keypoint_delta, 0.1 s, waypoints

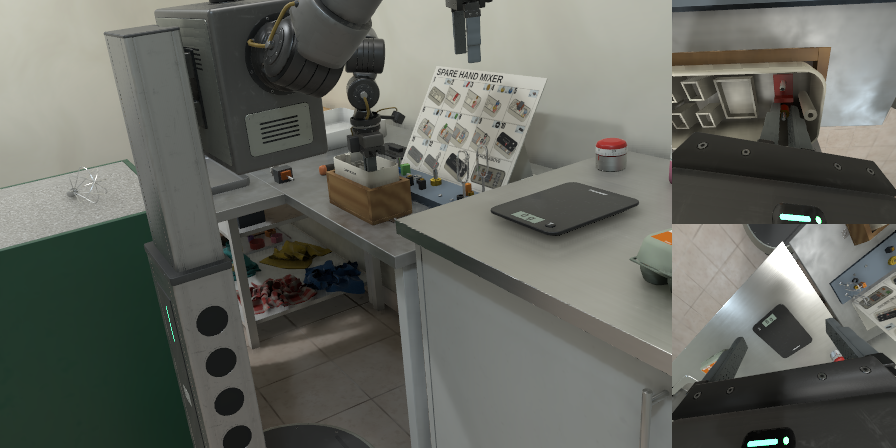R 210 169 1192, 0 100 0, -2 0 100, 110. L 27 478 1486, 0 100 0, 23 0 -97, 13. Base. Camera 568, -4 36 93, 99 12 0

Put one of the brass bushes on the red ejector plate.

R500501500 L500500501501500493499501503
